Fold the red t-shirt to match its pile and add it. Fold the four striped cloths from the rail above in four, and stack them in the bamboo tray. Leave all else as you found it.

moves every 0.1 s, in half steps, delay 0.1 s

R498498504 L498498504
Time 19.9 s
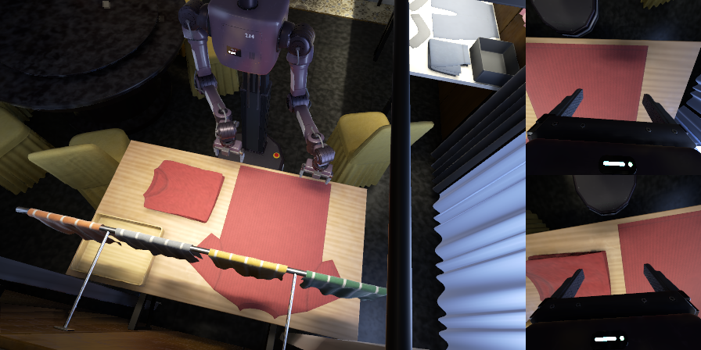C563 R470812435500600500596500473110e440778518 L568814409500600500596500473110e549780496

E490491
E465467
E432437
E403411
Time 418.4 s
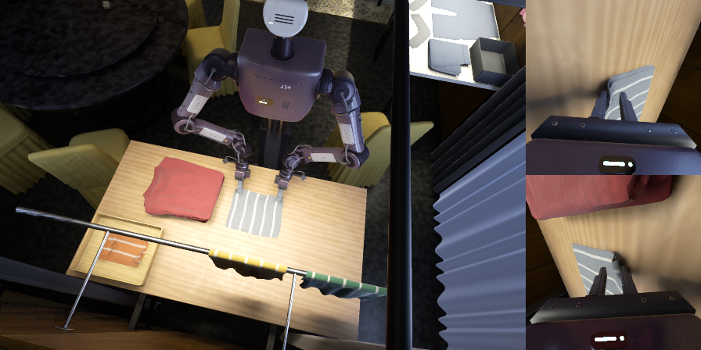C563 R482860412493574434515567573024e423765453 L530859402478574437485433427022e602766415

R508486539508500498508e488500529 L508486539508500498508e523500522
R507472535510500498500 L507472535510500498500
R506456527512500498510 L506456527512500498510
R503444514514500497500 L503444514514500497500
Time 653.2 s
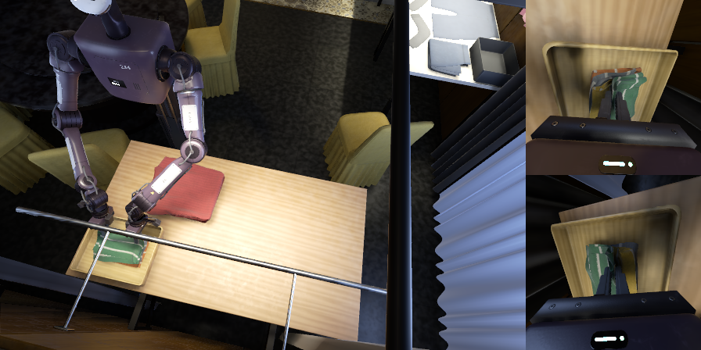C563 R331848351489590457519544588007e303766452 L368848344481589459481456412007e441752410

R501494506 L501494506
R502494508500500500506 L502494508500500500515
R502494508 L502494508
R502494512 L502492512500500500517
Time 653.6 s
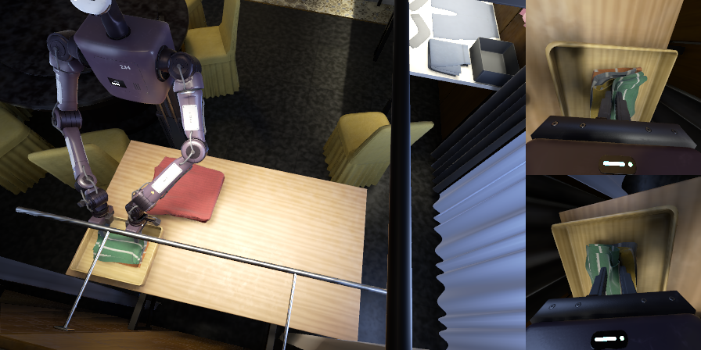C563 R331847352489590458519544588022e303766453 L368847344481589460481456412014e442752410

R504492520 L504492520
R506490527 L508490527
R506488531 L507488533
R507482533498500500506 L507482533498500500504
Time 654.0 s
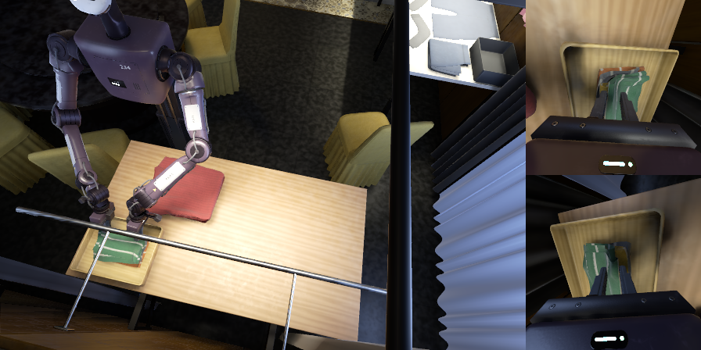C563 R332846357489590458519544588022e300767456 L369846349481589460481456412024e445752410

R506472529494500501500 L506472529494500501500e529492500
R503454526488500502514 L505454525486500503508
R502428520478500504500 L504430522480500504500
R504414520475500505515 L504414522476500505506
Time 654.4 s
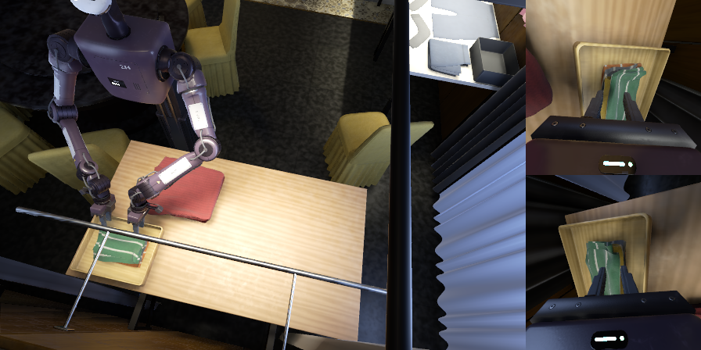C563 R333837362488586451518550585034e294768463 L370837355480586453482449416036e454751411

R504410522475500505500 L504410522473500506500
R504430518478500504500 L504430518478500504500
R502468510 L502468508
hold
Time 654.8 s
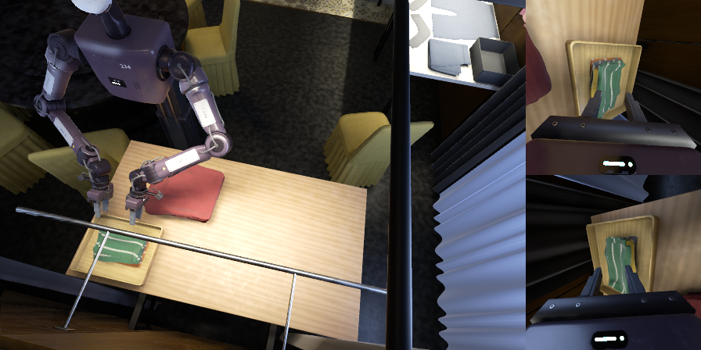C563 R334821367485577437516564575042e282763467 L371821359477576440484436425042e465746412

hold
hold
L501498504
hold
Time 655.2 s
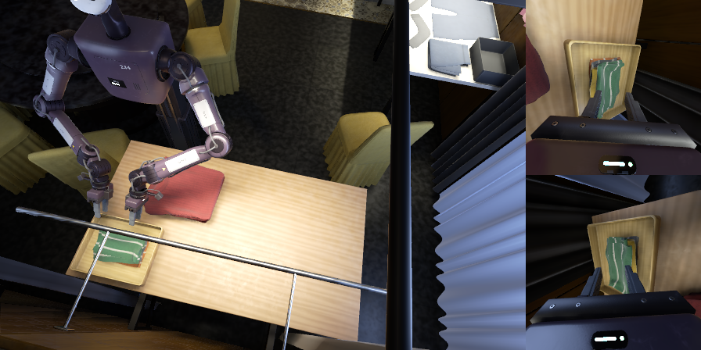C563 R334821366485577437516564575042e282762466 L371821358477576440484436425042e465746412

R501498506 L501498506
hold
hold
hold
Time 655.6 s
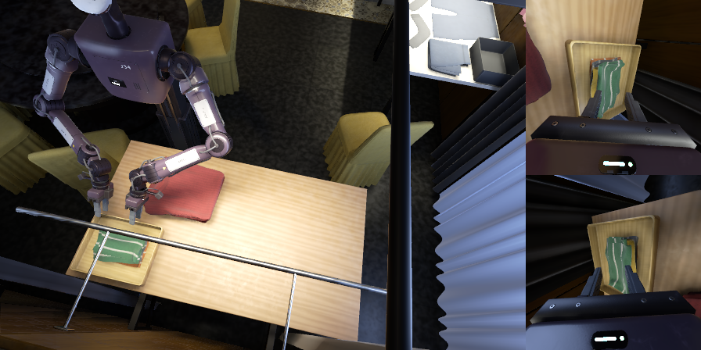C563 R334821367485577437516564575042e282762467 L371821359477576440484436425042e465746412

R488478519502500500510 L521478512500500500509
R475456538502498498520 L542456524502498500519
R472450544502498498500 L549450529504498497500e546476513
R472452544504498497527 L549450529504500497529
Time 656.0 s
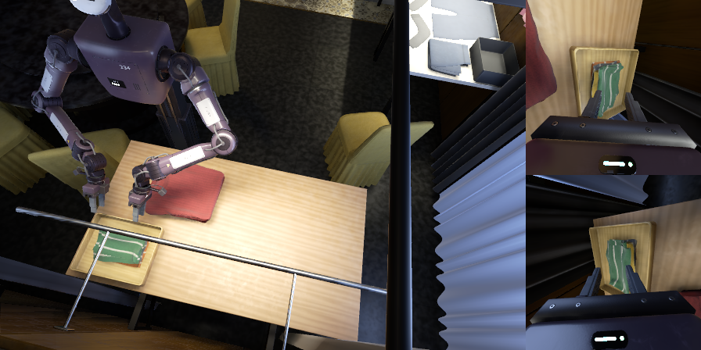C563 R331815371487577438516563576052e279762471 L377815362478577441484437424042e470744414

R470452541504498497500 L550450523
R471454539504498497509 L550454523504498497524
R471452539504500497500 L550452523504498497500
R472452541504500497510 L548452525504498497510
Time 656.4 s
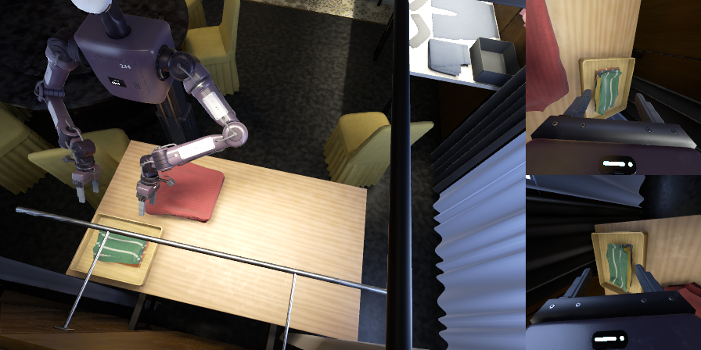C563 R324804381490579440516561578080e277763484 L388804367479579442483439423081e480738418

R474452540504498497500 L548452527504498497500
R473456538 L546456525504498497500
R483474526502500500500 L529474514
R494492509 L509492504
